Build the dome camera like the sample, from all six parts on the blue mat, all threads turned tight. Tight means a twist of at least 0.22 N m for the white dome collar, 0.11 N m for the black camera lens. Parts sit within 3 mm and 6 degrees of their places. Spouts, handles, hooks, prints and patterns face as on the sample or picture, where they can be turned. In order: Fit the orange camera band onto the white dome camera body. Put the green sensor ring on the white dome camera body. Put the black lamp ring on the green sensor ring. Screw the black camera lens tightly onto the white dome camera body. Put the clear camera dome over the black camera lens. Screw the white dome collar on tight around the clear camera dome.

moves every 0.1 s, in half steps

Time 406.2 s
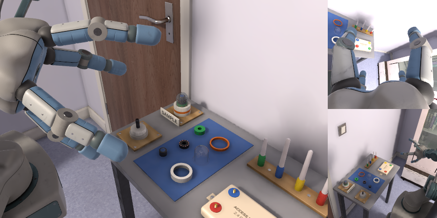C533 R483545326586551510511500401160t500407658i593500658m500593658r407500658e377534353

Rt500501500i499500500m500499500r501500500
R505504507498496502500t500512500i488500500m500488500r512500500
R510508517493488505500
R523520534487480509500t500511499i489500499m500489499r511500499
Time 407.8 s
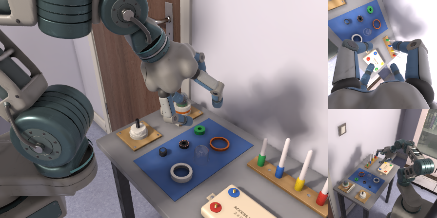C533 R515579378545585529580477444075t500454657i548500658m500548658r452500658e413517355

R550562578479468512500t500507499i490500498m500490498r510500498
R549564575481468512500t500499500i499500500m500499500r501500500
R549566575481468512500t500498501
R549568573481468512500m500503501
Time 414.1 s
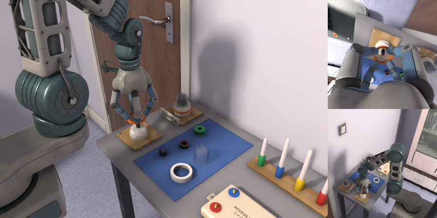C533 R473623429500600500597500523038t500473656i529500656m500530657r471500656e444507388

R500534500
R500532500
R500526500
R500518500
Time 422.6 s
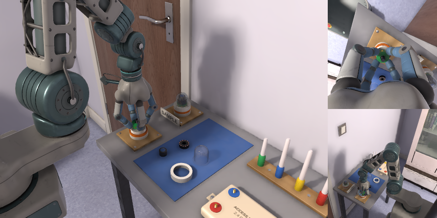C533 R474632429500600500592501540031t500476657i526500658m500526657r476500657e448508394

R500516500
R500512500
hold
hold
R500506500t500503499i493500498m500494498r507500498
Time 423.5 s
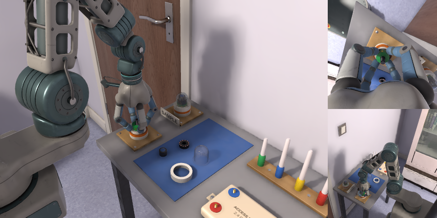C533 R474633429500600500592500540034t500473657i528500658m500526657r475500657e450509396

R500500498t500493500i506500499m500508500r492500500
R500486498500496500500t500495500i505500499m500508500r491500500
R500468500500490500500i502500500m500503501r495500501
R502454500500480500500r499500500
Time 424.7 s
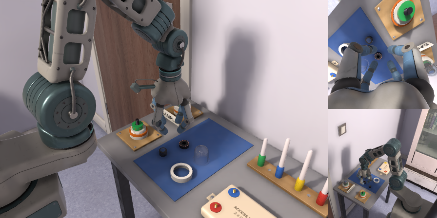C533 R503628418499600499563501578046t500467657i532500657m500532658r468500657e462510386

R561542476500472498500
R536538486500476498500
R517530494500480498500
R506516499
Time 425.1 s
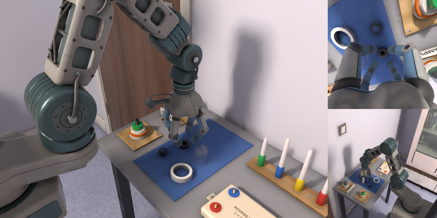C533 R510635415500600499549501587046t500467657i532500657m500532658r468500657e472515387

R502504500
R498500500500500500500
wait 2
R500508500
R500520500
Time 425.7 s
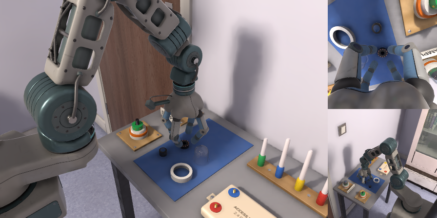C533 R510636415500600499549501587046t500467657i532500657m500532658r468500657e473515387

R500530500
R500532500t500504500i495500500m500495500r505500500
R500524500
R500512500t500504500i495500500m500495500
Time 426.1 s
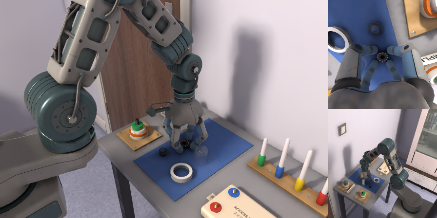C533 R510641415500600500549500587040t500470657i530500657m500530657r471500657e476518390

Rt500504500i495500500m500495500r505500500
Rt500504500i495500500m500495500r505500500
Rt500504500i494500500m500494500
Rt500504500m500494499r505500500
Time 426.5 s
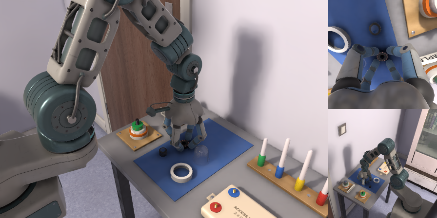C533 R510641415500600500549500587034t500475657i528500658m500528658r476500657e476518390

Rt500504500i493500499m500493499r505500500
R500510496t500504500i493500499m500493499r505500500
Rt500501500i497500499m500498499r501500499
Rt500503498i492500497m500493497r506500497
R502508496498500500500
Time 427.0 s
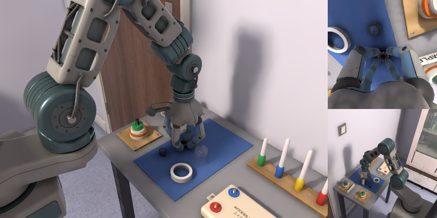C533 R510641415499600500548500587028t500478657i527500658m500525658r479500657e476518390

R502496496498492500500t500504498i491500497m500492497r506500498
R498478498498482500500
R477456508498468498500i493500498
R454442517500456498500
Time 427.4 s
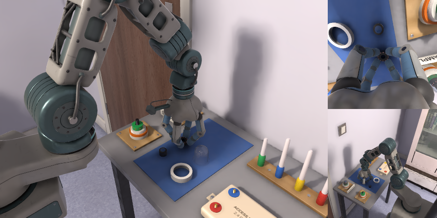C533 R508637415500600500537500593027t500478657i525500658m500524657r479500657e472515388

R431442527500450500500
R416450536500448502500
R405460541498448502500
R404468538498450500500
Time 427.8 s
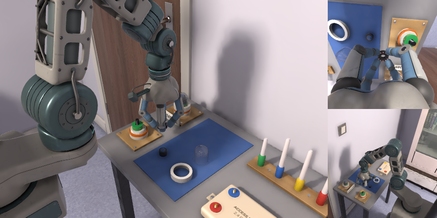C533 R492626423500600500500500600027t500478657i525500658m500524657r479500657e458509384

R414480533500450500500
R429490529500450502500
R450500521500456502500
R471506513500468502500
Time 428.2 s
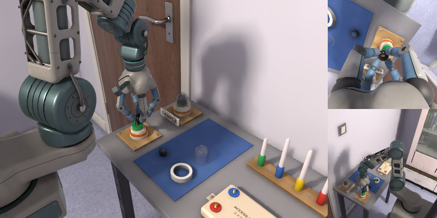C533 R477623429500600500465501594027t500478657i525500658m500524657r479500657e450508384

R485508505500482502500
hold
hold
hold
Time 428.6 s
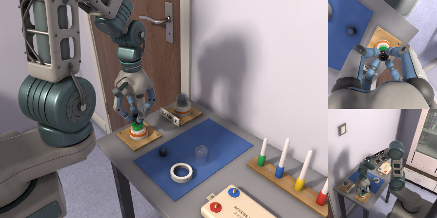C533 R475624429500600499458500591027t500478657i525500658m500524657r479500657e451508385

hold
R500504502r507500497
R500508502
R500510500
R500510498
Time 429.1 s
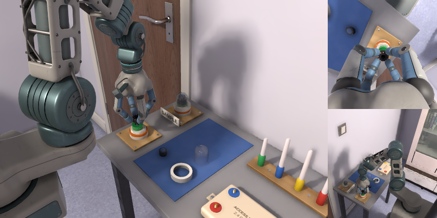C533 R475625430500600499458500591027t500478657i525500658m500524657r479500657e451508386

R500512498
R500516500
R500518500
R500516500
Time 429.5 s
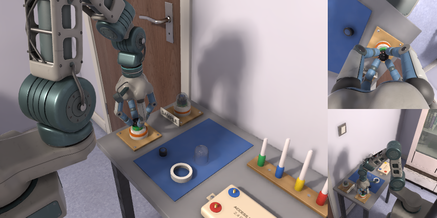C533 R475629429500600499458500591027t500478657i525500658m500524657r479500657e452509388

R500512500
hold
hold
R500506500t500503499i495500498m499495498r505500498
Rt500501499i498500499m500498499r502500499
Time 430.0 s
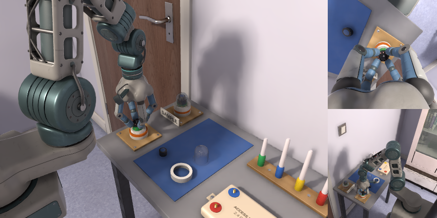C533 R475630429500600500458500591027t500478657i525500658m500524657r480500657e453509389

Rt500499500i501500500m500501500r499500500
R500506500t500497500i503500500m500503500r497500500
Rt500495500i505500500m500505500r495500500
R500496500
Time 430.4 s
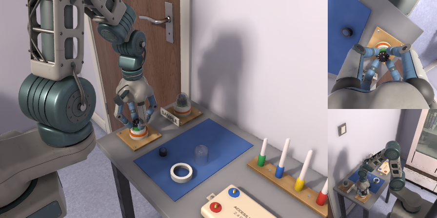C533 R475630429500600499458500591033t500475657i528500658m500527657r477500657e453509390

R500484500500494500500i502500500m500502500r495500500
R500470498500488500500
R509458489500480500500t500499501i499500500r497500500
R521454476500474500500
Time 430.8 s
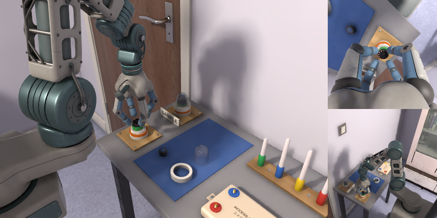C533 R475625429500600499451500587038t500472657i530500658m500529657r472500657e451508385

R539470454500470500500
R555494435500470500500
R562522426500470500500
R562540428500468500500
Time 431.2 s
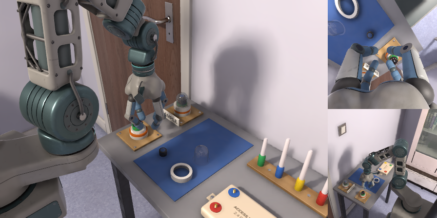C533 R485623416500600500433500574038t500471658i529500658m500529657r471500657e454507375

R550548441500468500500
R537550457500470500500
R519542476500476498500
R509530489500480498500
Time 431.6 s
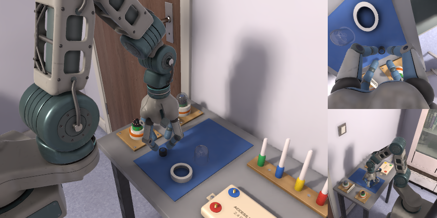C533 R493633407499600500419499558038t500471658i529500658m500529657r471500657e463510375

R502514496
hold
hold
hold
R500510500
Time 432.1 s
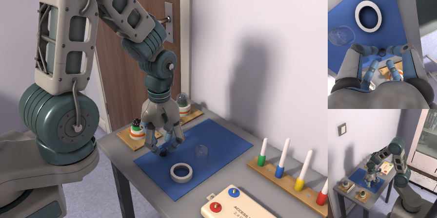C533 R494635406500600500416500554038t500471658i529500658m500529657r471500657e465511376

R500520500
R500528500
R500530500t500506500i494500500m500495500r505500500
R500522500
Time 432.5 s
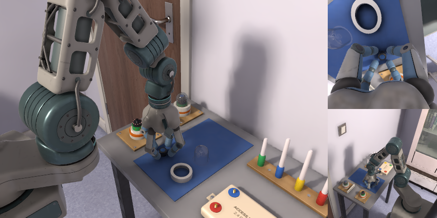C533 R494640406500600500416500554036t500473658i528500658m500528657r472500657e468513380

R500512500t500506500i494500500m500495500r505500500
Rt500506500i494500500m500495500r505500500
R500504500500498500500t500506500i494500500m500495500r505500500
Rt500506499i494500499m500495500r505500500
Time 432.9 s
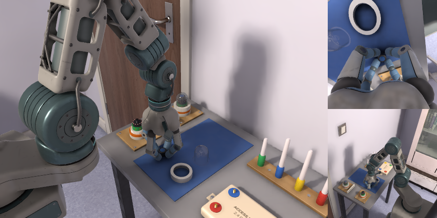C533 R493641406499600499416500554022t500480658i523500658m500522658r478500658e469513381

Rt500501499i493500499m500499500r502500500
Ri493500499r500500499
Ri494500499
Rt500504499i496500498m500495498r505500498
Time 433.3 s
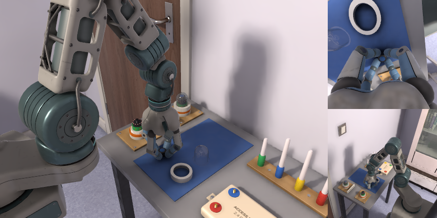C533 R493641406499600499416500554022t500481657i519500658m500521658r478500657e469513381

Rt500507497i492500496m500490496r511500496
Rt500507497i491500495m500489495r512500496
R502492502500490498500r510500496
R500478504500478500500
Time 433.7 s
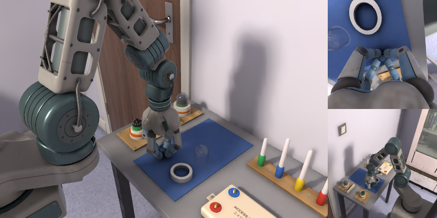C533 R494641406500600500414500551019t500482657i518500657m500520657r480500657e468513380

R491458511500462500500
R479446524500448500500
R463444543500440500500
R452448559500438500500
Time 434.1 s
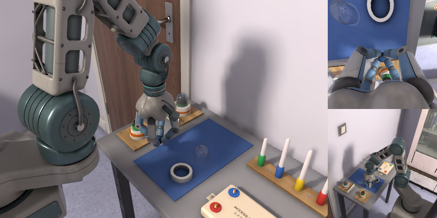C533 R490630411500600500402500519019t500482657i518500657m500520657r480500657e461509376

R445458565500438500500
R443468565500438502500
R450480557500438502500
R459490548500440500500
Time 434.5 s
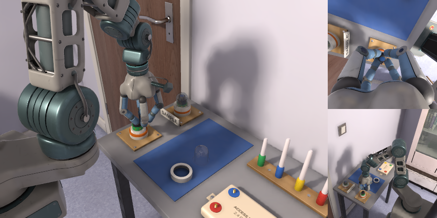C533 R478623424500600499404500474019t500482657i518500657m500520657r480500657e455508378

R472502533500450500500
R484508518500462502500
R493506507502478502500
R500502502
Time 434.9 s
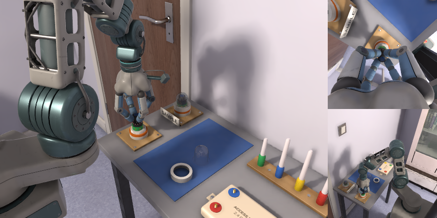C533 R474624429500600499415499447019t500482657i518500657m500520657r480500657e454509381

Ri492500497m499490496
Rm499490496
Rm499490496
R500502500m498490495r511500495
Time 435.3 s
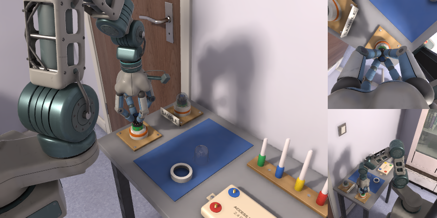C533 R474624429499600500415499447019t500482657i518500657m500520657r480500657e454509381

R500504500m498490495
R500506500m498490495
R500508500m498490496
R500508500m498490496r510500495
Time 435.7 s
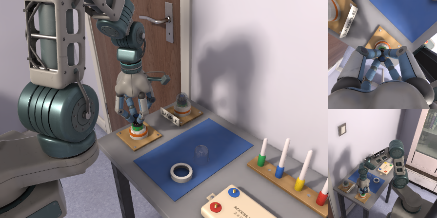C533 R474625429499600500415499447019t500482657i518500657m500520657r480500657e455509382

R500506500m498490496
R500506500m498490496
R500508500m498490496
R500508500m498490496r510500496
Rm498490496
Rm498490496
Rm498490496
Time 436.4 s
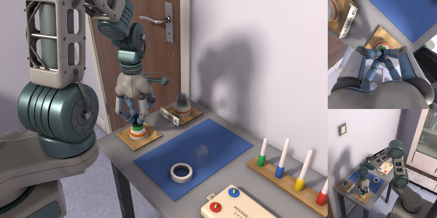C533 R474626430499600500415500447019t500482657i518500657m500520657r480500657e455509383

R500508500500504500500m498490496
R500506500498522500500m498490496
R500506498498546500500m498490496
R500506498500576500500m498490496
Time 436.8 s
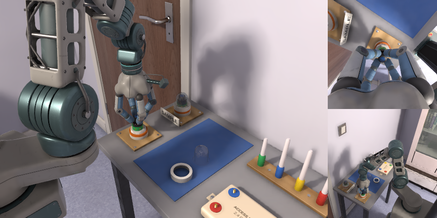C533 R474626429500600500405499468019t500482657i518500657m500520657r480500657e455509383

R498506498500600500500m498490496
R498506498498612500500i493500497m498490496
R498506498498614500500m498490496
R498506498500614500500m498490496
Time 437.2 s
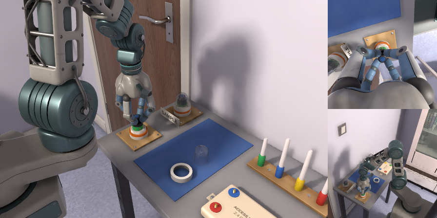C533 R474626429500600500411500545019t500482657i518500657m500520657r480500657e453509384

R498506498500614500500m498490496e497500506
R498506500498614500500m498490496
R498506500498614500500m498490496
R498506500498614500500m498490496
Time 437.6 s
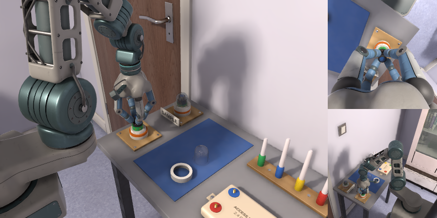C533 R474626429500600500472500596019t500482657i518500657m500520657r480500657e452508385

R498506500500614500500m498490496
R498506500500614500500m497490496
R500506500500614500500m497490496
R500506500500614502500m497490496
